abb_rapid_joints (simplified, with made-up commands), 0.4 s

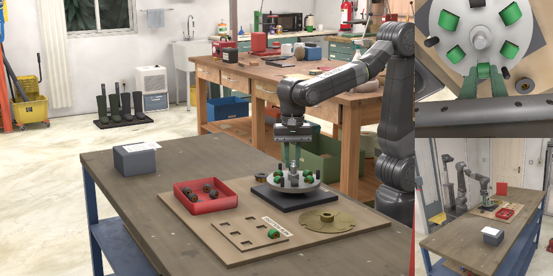R joints -6 12 91 0 77 -59, 445 -24 1182, 0 0 -100, 91 -42 0, 19. Torso joints 527. Base. Camera 1196 1336 1705, -32 -91 -27, -94 34 -3
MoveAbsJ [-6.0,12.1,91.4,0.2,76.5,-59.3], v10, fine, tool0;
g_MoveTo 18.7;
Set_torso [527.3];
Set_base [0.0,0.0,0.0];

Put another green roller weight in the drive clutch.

MoveAbsJ [-6.1,12.6,92.4,0.3,75.0,-59.3], v30, fine, tool0;
g_MoveTo 0.0;
Set_base [0.0,-0.1,0.0];
